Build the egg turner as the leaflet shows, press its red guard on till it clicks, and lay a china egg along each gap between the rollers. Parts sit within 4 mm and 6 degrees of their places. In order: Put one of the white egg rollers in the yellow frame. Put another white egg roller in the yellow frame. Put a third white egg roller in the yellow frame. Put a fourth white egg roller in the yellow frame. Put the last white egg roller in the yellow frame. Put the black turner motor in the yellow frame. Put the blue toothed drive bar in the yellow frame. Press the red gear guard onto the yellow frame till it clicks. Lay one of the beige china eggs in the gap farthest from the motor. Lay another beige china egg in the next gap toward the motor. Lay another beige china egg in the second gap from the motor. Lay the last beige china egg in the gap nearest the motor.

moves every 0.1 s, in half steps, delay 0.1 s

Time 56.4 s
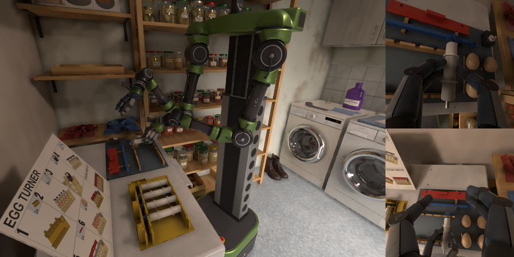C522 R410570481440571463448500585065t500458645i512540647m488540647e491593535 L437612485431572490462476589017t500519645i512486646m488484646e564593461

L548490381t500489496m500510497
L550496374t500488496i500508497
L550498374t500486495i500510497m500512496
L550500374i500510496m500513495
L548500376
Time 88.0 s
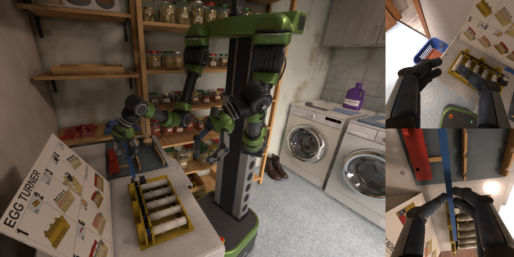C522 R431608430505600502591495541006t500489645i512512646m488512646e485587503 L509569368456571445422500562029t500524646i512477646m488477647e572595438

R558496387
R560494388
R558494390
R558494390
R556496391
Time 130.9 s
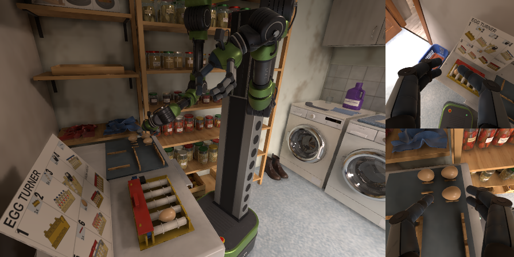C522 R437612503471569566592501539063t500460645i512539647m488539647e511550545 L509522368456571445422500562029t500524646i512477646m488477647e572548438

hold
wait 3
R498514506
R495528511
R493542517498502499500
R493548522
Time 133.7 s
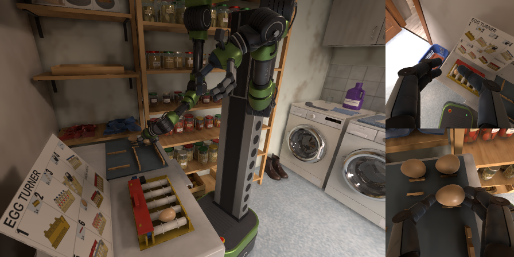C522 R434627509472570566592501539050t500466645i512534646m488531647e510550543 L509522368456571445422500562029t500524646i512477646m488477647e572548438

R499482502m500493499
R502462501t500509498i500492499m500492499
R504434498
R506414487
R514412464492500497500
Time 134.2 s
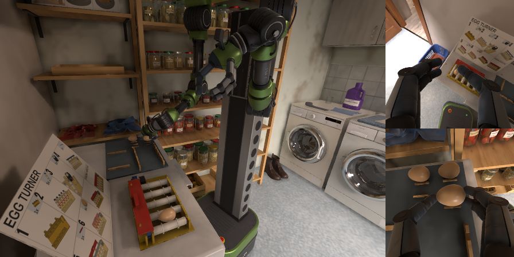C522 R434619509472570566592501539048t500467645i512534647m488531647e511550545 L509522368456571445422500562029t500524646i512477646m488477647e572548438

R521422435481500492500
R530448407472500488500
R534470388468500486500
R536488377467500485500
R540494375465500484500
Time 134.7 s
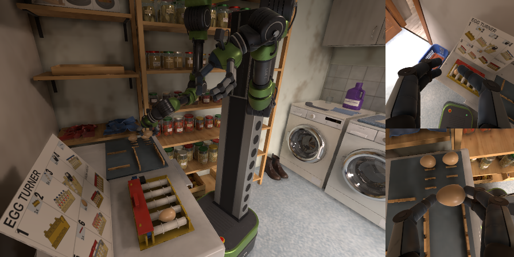C522 R440607491477582553592501539048t500467645i512534647m488531647e510550544 L509522368456571445422500562029t500524646i512477646m488477647e572548438

R540496375465502484500
R540496375465502484500
R540496375465500484500
R540496375462500485500
R540498375462500485500
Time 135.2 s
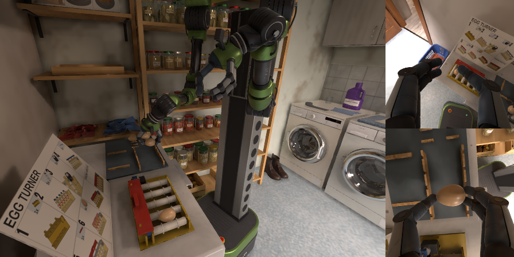C522 R449606462487594530592501538048t500467645i512534647m488531647e505550533 L509522368456571445422500562029t500524646i512477646m488477647e572548439

R540498375464500486500
R537496376465500484500
R537496376465500484500
R537496376463500483500
R540498375462500485500
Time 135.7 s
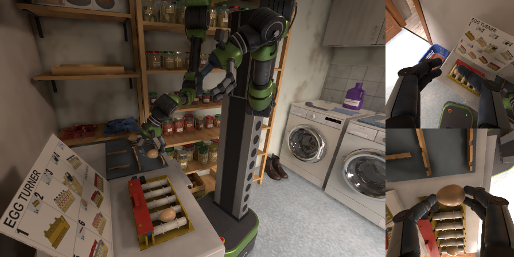C522 R457606433499600504593500538048t500467645i512534647m488531647e501548521 L509522368456571445422500562029t500524646i512477646m488477647e572548439

R540498375462500485500
R538498377464500486500
R538498377464500486500
R538498377464500486500
R538498377462500485500
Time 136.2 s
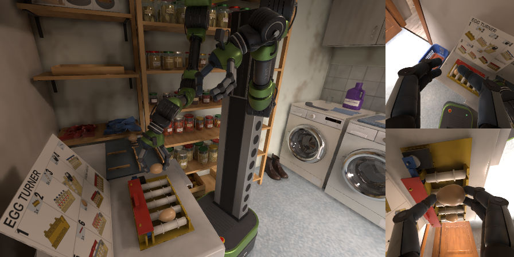C522 R466606405510597478593499538048t500467645i512534647m488531647e499544509 L510522368456571445422500562029t500524646i512477646m488477647e572548439

R537500378464500486500
R532512390466500487500
R529526406470500487500
R521540439479500491500
R511542469
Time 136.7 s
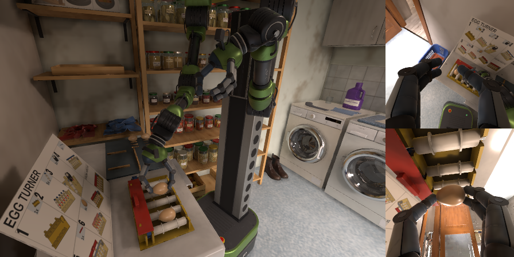C522 R474609379520587455592499538048t500467645i512534647m488531647e497537494 L510522368456571445422500562029t500524646i512477646m488477647e572548439

R503532492
hold
hold
hold
hold
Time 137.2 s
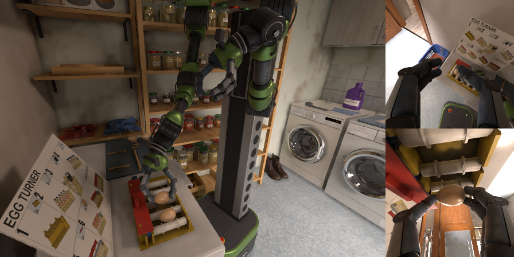C522 R475614376521586452592499538048t500467645i512534647m488531647e496533488 L510522368456571445422500562029t500524646i512477646m488477647e572548439

R501498503
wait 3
Rt500507499i500491498
R501496506
hold
hold
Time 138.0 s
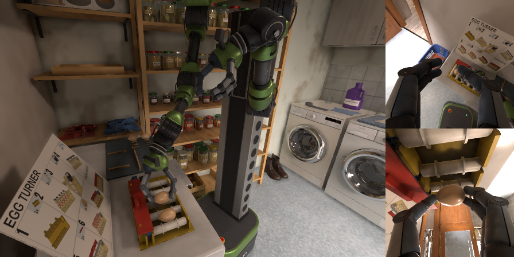C522 R475614376520586453592499538048t500467645i512533646m488530647e497533488 L510522368456571445422500562029t500524646i512477646m488477647e572548439

hold
R499498504
R499502504
R501506506
R501510506
R499512504
R499512504
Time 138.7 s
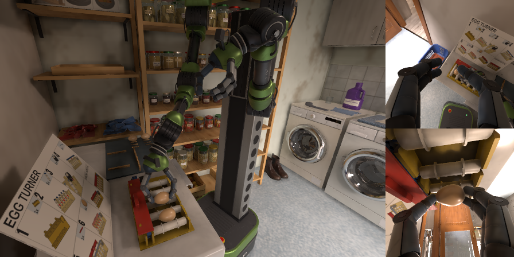C522 R475615377520586452592499538048t500467645i512533646m488530647e497533488 L510522368456571445422500562029t500524646i512477646m488477647e572548439

R501512503
R501510503
R501510503
R501512503
R501512503
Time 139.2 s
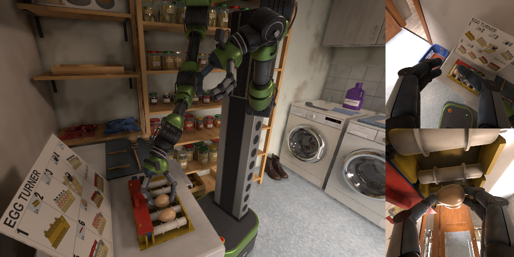C522 R475619377520586453592499538048t500467645i512533646m488530647e496532486 L510522368456571445422500562029t500524646i512477646m488477647e572548439

R499512504
R501510503
hold
hold
hold
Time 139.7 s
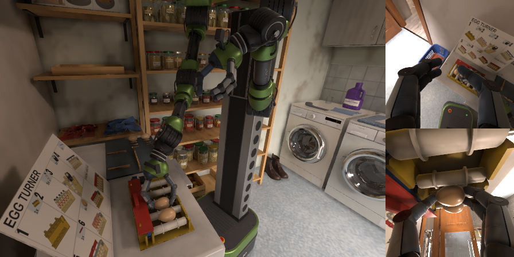C522 R475621377520586452592499538048t500467645i512533646m488530647e496530483 L510522368456571445422500562029t500524646i512477646m488477647e572548439

hold
hold
R499500504t500507499i500494499m500495499
Rt500503500i500498500m500498500
Rt500499500i500501500m500501500
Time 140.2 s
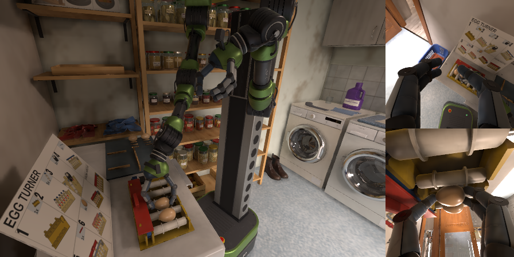C522 R475621377520586452592499538048t500467645i512533646m488530647e496529483 L510522368456571445422500562029t500524646i512477646m488477647e572548439

R498498506t500498500i500502500m500502500
Rt500498500i500502500m500502500
Rt500498500
R499498504t500496500i500502500m500502500
Rt500495500i500503500m500503500
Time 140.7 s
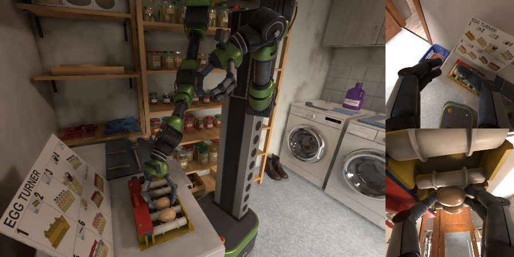C522 R475621377520586452592499538051t500466645i512535646m488533647e496530483 L510522368456571445422500562029t500524646i512477646m488477647e572548439

R501496506t500494500i500502500
R500492507t500491500i500503500m500506500
R500488507t500491500
R499474509t500491500
R494454513
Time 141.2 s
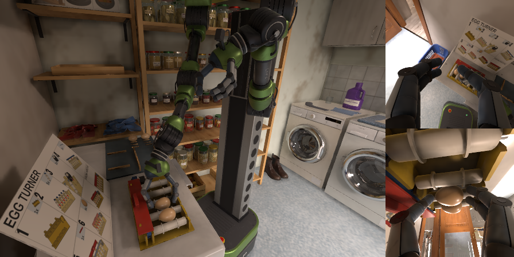C522 R475621378520586453592499538062t500459645i512539646m488538647e496531485 L510522368456571445422500562029t500524646i512477646m488477647e572548439

R488432528500500500500t500497500
R482418546503500502500t500501500
R470430574514498504500t500504500
R459454598525498509500t500505500
R449478613532498514500
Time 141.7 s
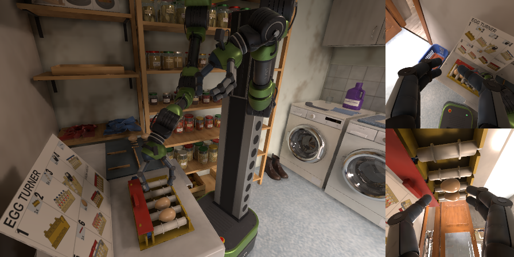C522 R471607387519588457592499538066t500456645i512539646m488539647e498540499 L510522368456571445422500562029t500524646i512477646m488477647e572548439

R446492618533500515500
R445498619533500515500
R447500621534500513500
R447500621533500515500
R447500621535500516500
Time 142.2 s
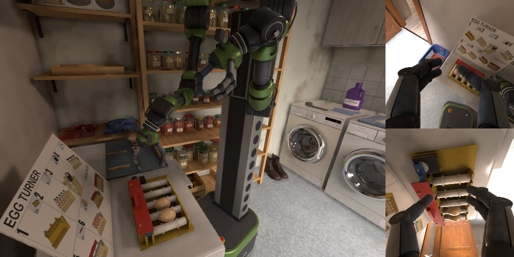C522 R459605413509597480592500538063t500459645i512539646m488539647e498545512 L509522368456571445422500562029t500524646i512477646m488477647e572548439

R444502621535500516500
R444502621536498514500
R444502621535500516500
R445502619533500515500
R445502619533500515500
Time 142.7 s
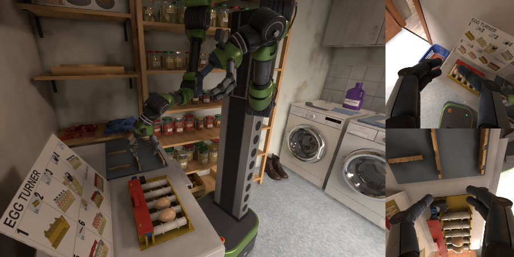C522 R446606439497600505592500539063t500459645i512539646m488539647e499548521 L509522368456571445422500562029t500524646i512477646m488477647e572548439

R445500619533500515500
R447502621535500516500
R448502619535500516500
R448502619535500516500
R446502618533498515500
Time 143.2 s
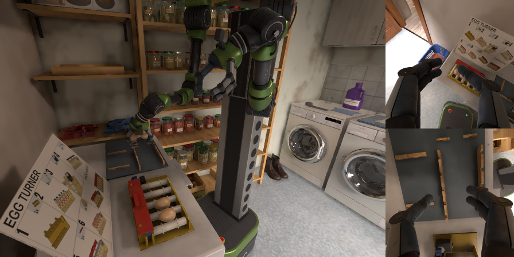C522 R434606466487594530592501539063t500459645i512539646m488539647e502549530 L509522368456571445422500562029t500524646i512477646m488477647e572548439

R445502619533498515500
R447502621533500515500
R447502621535500516500
R448504619535500516500
R449506613533500515500
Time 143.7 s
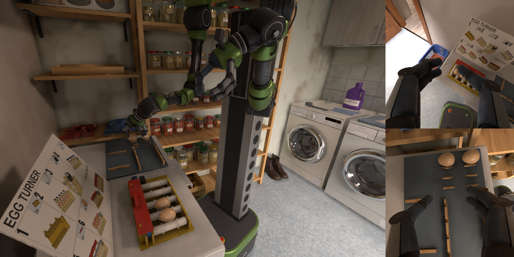C522 R421607493477582552592501540063t500459645i512539646m488539647e505550536 L509522368456571445422500562029t500524646i512477646m488477647e572548439

R455510604529498514500
R465522582522498510500
R477530557
R487526530505500503500
hold
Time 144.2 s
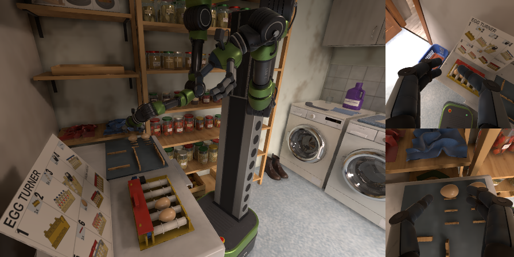C522 R413611512471570565592500540063t500459645i512539646m488539647e507550539 L509522368456571445422500562029t500524646i512477646m488477647e572548439

hold
hold
hold
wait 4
R503500499
hold
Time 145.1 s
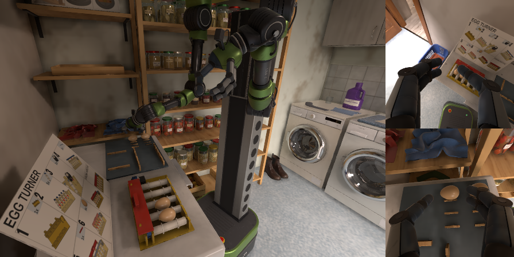C522 R412612512470570565592501540063t500459645i512539646m488539647e506550539 L509522368456571445422500562029t500524646i512477646m488477647e572548439

hold
hold
R496512507
R491528511
R486542517500502500500
R487548520
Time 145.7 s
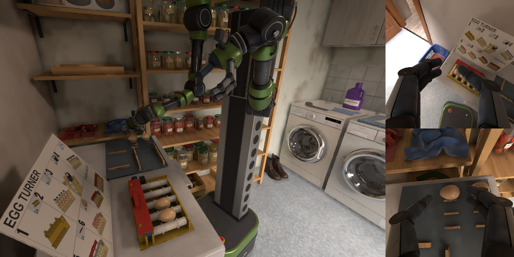C522 R412614513470569566592501540063t500459645i512539646m488539647e506550539 L509522368456571445422500562029t500524646i512477646m488477647e572548439

R488548521
R491546521
R493540517
R496532514
hold
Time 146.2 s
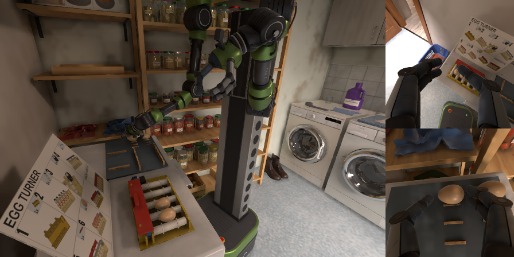C522 R409624517471569566592501539063t500459645i512539646m488539647e503550536 L509522368456571445422500562029t500524646i512477646m488477647e572548439

R499508504
hold
Rt500504500i500496500m500496500
Rt500505500i500495500m500495500
Rt500505500
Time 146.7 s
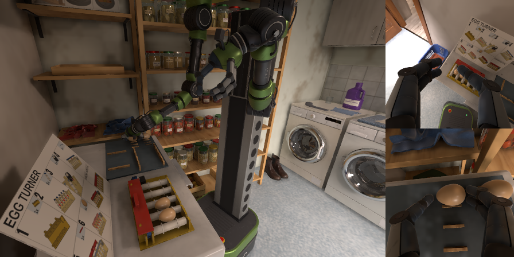C522 R409627518471569566592501539061t500461645i512538646m488539647e502550536 L509522368456571445422500562029t500524646i512477646m488477647e572548439

R502500501t500505500i500495500m500495500
Rt500505500i500495500m500495500
Rt500505500i500499500m500495500
Rt500499500i500501500m500495500
Rt500499500m500495500
Rm500495500
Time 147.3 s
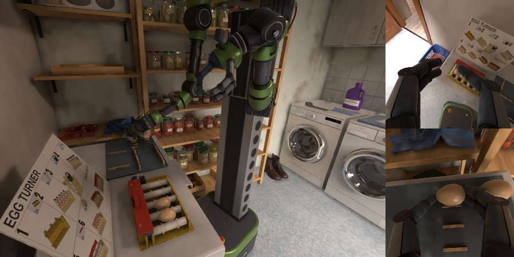C522 R409627518471569566592501539053t500466646i512535647m488535647e502550536 L509522368456571445422500562029t500524646i512477646m488477647e572548439

Rm500495500
Rm500494500
hold
Rm500494500
Rm500498500
Rt500504499i500497500m500497499
Rt500508498i500495499m500494498
R499498502t500510498i500493499m500492498
R499482502
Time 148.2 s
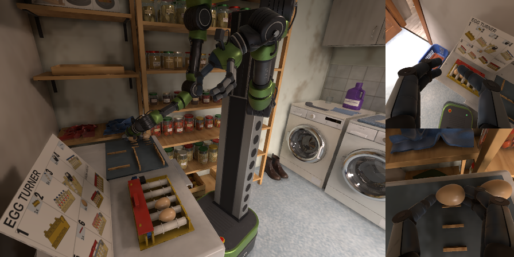C522 R409627518471569566592501539049t500466645i512534647m488531647e502550536 L509522368456571445422500562029t500524646i512477646m488477647e572548439

R502462501i500493499m500492499
R505434496
R512418486
R522420457492500497500
R537436426483500493500
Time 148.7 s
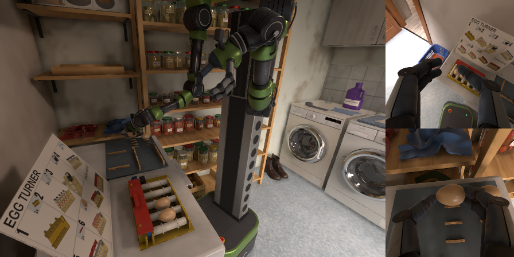C522 R409617517471570566592501540048t500467645i512534646m488530647e505550538 L509522368456571445422500562029t500524646i512477646m488477647e572548439

R547460399476500489500
R553480387474502488500
R557492382473502487500
R558496380473500487500
R559498378472500488500
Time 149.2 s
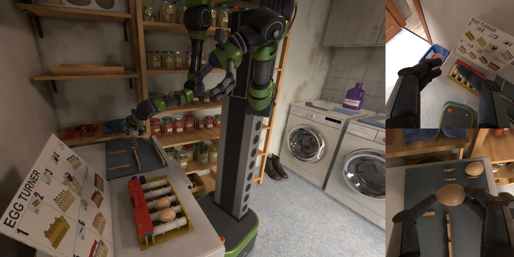C522 R419609496476581554592501539048t500467645i512534646m488530647e505550537 L509522368456571445422500562029t500524646i512477646m488477647e572548438

R559496378472500488500
R561498379473502487500
R558496380473502487500
R558498380473500487500
R558498380472500488500
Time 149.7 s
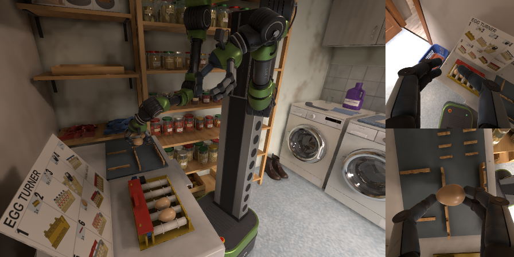C522 R432609469484592536592501539048t500467645i512534646m488530647e501549529 L509522368456571445422500562029t500524646i512477646m488477647e572548439

R558498380472500488500
R560496381473500487500
R558496383473500487500
R558496383471500486500
R557496382470500487500
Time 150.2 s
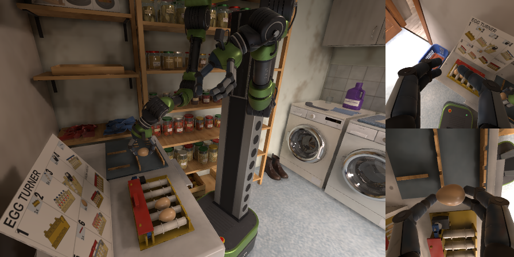C522 R445609441493598517592500539048t500467645i512534646m488530647e499547518 L509522368456571445422500562029t500524646i512477646m488477647e572548439

R557496382472500488500
R557498382472500488500
R558498383473500487500
R558498383473500487500
R557498384472500488500
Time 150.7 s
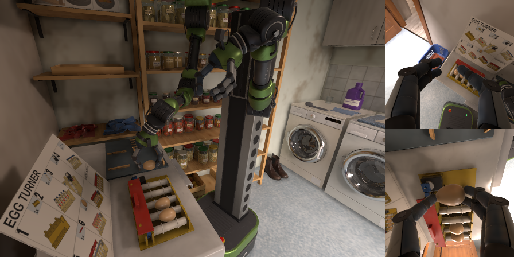C522 R458609414502600496592500539048t500467645i512534646m488530647e497543505 L509522368456571445422500562029t500524646i512477646m488477647e572548439

R553502391472500488500
R549510405474500488500
R533524436
R519534464491500496500
R508528488
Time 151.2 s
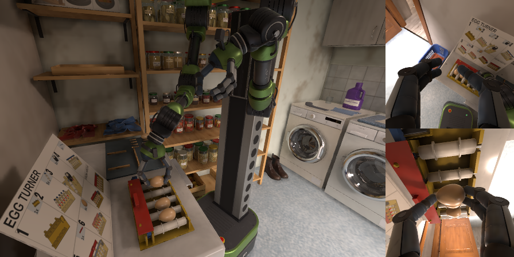C522 R469611391510597478592499539048t500467645i512534646m488530647e497536492 L510522368456571445422500562029t500524646i512477646m488477647e572548439

hold
hold
R499498504
hold
hold
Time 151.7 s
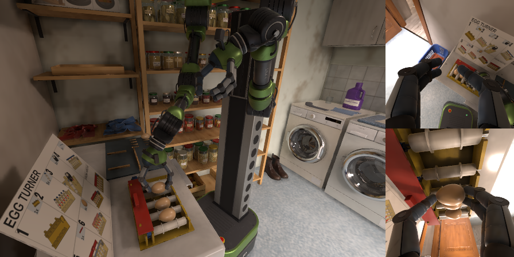C522 R470614389511597477592499539048t500467645i512534646m488530647e497534490 L510522368456571445422500562029t500524646i512477646m488477647e572548439

hold
hold
hold
R498496503
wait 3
R501500503
R499502504
R498506503
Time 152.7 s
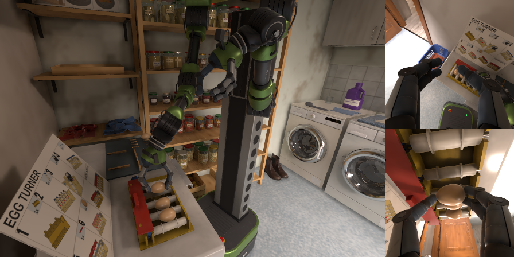C522 R470614389511597477592499539048t500467645i512534646m488530647e497534490 L510522368456571445422500562029t500524646i512477646m488477647e572548439

R498510503
R499512502
R499512502
R501512503
R501512503
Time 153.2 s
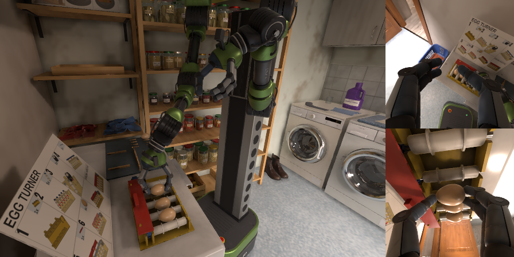C522 R469617389511597477592499539048t500467645i512534646m488530647e497534488 L510522368456571445422500562029t500524646i512477646m488477647e572548439

R499512504
R501512503
R501512503
R501510503499500502500
R501508503
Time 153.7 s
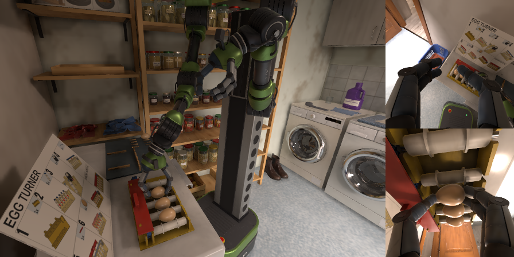C522 R469620389511597477592499539048t500467645i512534646m488530647e496532487 L510522368456571445422500562029t500524646i512477646m488477647e572548439

hold
hold
hold
hold
R501498503
hold
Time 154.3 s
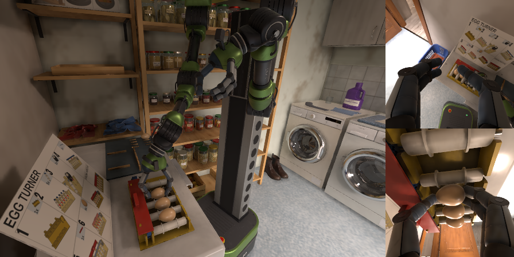C522 R469621388510597476592500539048t500467645i512534646m488530647e496532486 L510522368456571445422500562029t500524646i512477646m488477647e572548439

hold
hold
hold
hold
hold
hold
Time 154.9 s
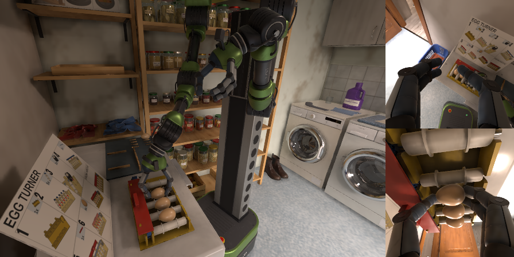C522 R469621388510597476592500539048t500467645i512534646m488530647e496532486 L510522368456571445422500562029t500524646i512477646m488477647e572548439

Rt500506500i500494499m500493499
Rt500503500i500497500m500497500
R499500504t500499500i500501500m500501500
Rt500499499i500502500m500502500
Rt500498500i500502500m500503500
Rt500499500i500502500m500502500
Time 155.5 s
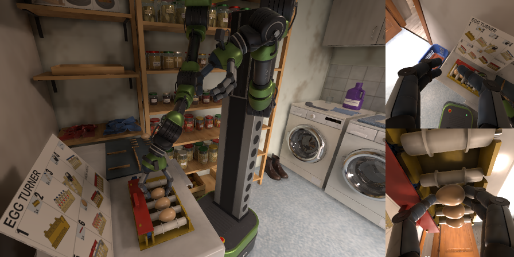C522 R469621388510597476592500539051t500465645i512535646m488531647e496532486 L510522368456571445422500562029t500524646i512477646m488477647e572548439

R499500504t500498500i500502500m500503500
Rt500496500i500502500m500504500
R501498506i500501500
R501494506t500492500i500503500m500507500
R503490507t500491500
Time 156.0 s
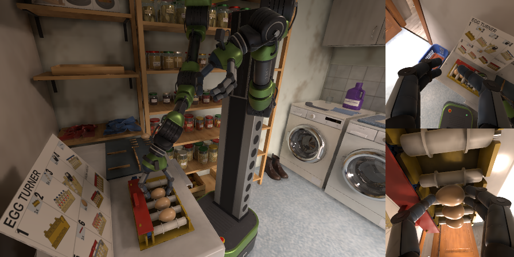C522 R469621389510597476592500539056t500463645i512537646m488535647e497532487 L510522368456571445422500562029t500524646i512477646m488477647e572548439

R501476506t500492500
R499458509m500501500
R493434522503500499500t500496501
R488418540506500502500t500500501
R481430572513500506500t500504500
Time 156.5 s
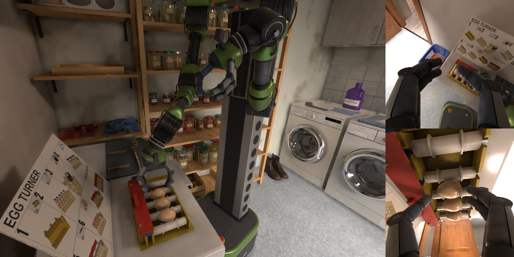C522 R469613391510597477592500538068t500455645i512539646m488540647e497536491 L509522368456571445422500562029t500524646i512477646m488477647e572548439

R474456600521500509500
R468482620527500510500
R465494628528500512500
R464500630530500513500
R464502630530500513500
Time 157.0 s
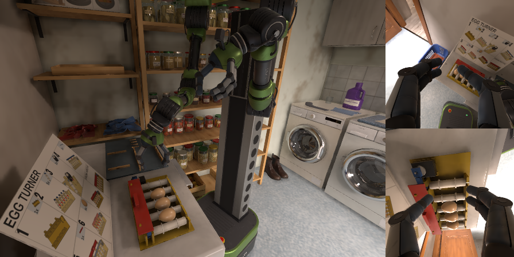C522 R462605414503600493592500538064t500459645i512539646m488539647e499543506 L510522368456571445422500562029t500524646i512477646m488477647e572548439

R465502628530500513500
R464502630530500513500
R467502629530500513500
R467502629530500513500
R465502628530500513500
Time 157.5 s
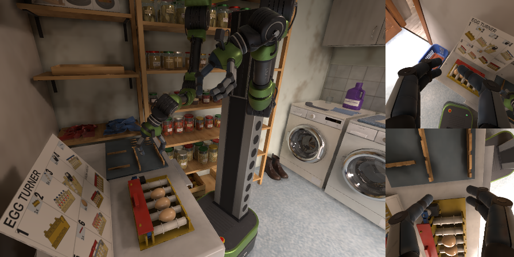C522 R454606442493599515592501539064t500459645i512539646m488539647e502548521 L510522368456571445422500562029t500524646i512477646m488477647e572548439

R465502628530500513500
R465502628530500513500
R465502628530500513500
R465502628529500514500
R465502628529500514500
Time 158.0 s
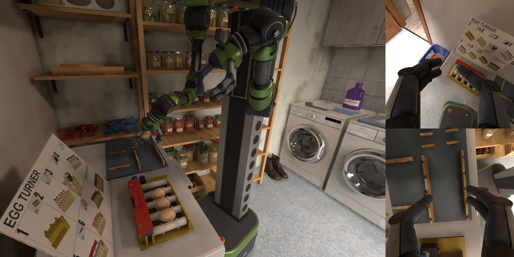C522 R446606471484592536592501539064t500459645i512539646m488539647e506550535 L509522368456571445422500562029t500524646i512477646m488477647e572548439

R465504628530500513500
R465502628528500512500
R465504628528500512500
R465502628529500514500
R467504622529498514500
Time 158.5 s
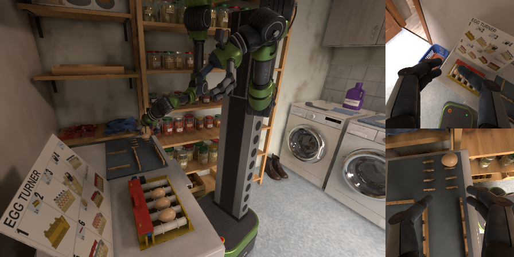C522 R438607499476581554592501539064t500459645i512539646m488539647e512550547 L509522368456571445422500562029t500524646i512477646m488477647e572548439

R470508614527498513500
R476520590521500509500
R484530561
R491526532
R497516515
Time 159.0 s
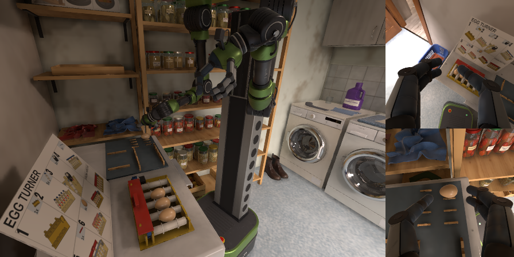C522 R432610520471570566592501539064t500459645i512539646m488539647e518548553 L509522368456571445422500562029t500524646i512477646m488477647e572548438

hold
hold
hold
hold
hold
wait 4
